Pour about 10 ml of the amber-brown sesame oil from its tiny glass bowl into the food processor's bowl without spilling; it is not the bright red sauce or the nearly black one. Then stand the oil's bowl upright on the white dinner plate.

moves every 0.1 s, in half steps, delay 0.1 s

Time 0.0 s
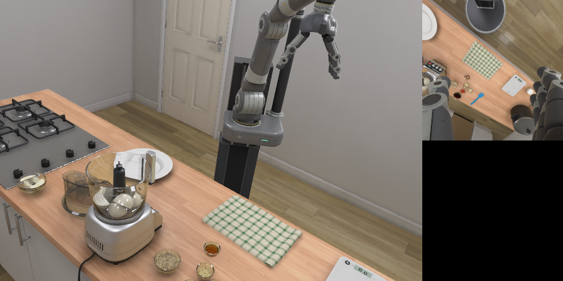C529 R595578538500600500600500493152t500408676i530590678m500590678r470590678e575563618

hold
Ri500503499r500503499
Ri500513494r500513494
Ri500520490r500520490
Ri500528483r500528483
Ri500522485r500522485
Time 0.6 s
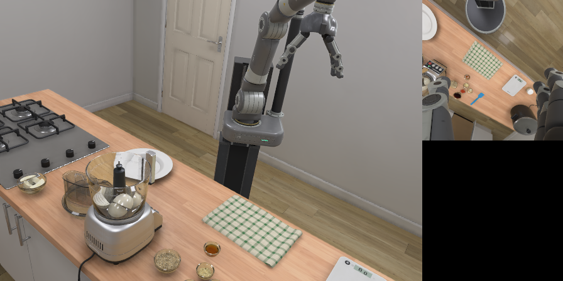C529 R595578538500600500600500493152t500408676i530601673m500590678r470601673e575563618

Ri500512491r500512491
Ri500506494r500506494
hold
Rt500501500m500499500
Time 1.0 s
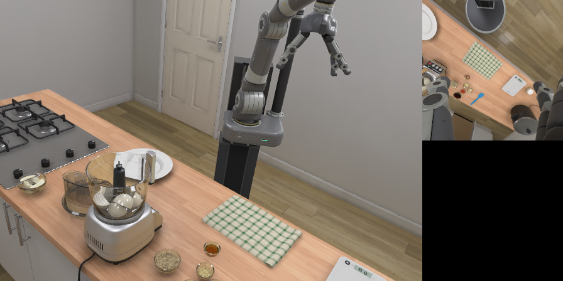C529 R595578538500600500600500493152t500407676i530622660m500590678r470622660e575563618

R495506496t500509500m500491500
R491518490t500512500m500488500
R480534481t500511500m500489500
R471550471t500509499m500490499
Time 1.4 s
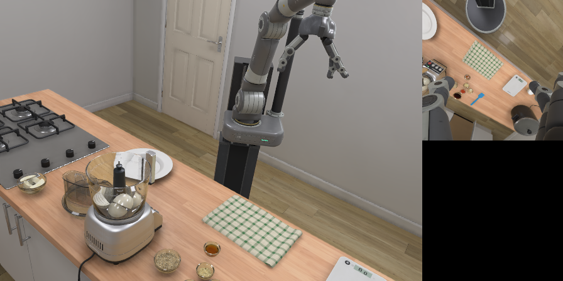C529 R594580537500600500600500493144t500415677i530619662m500582679r470619662e575563619

R464566462500502500500t500507499m500489499
R457576457498504499500t500507500m500489500
R456580454t500507500m500488500
R454580454496504500500t500507500m500488500
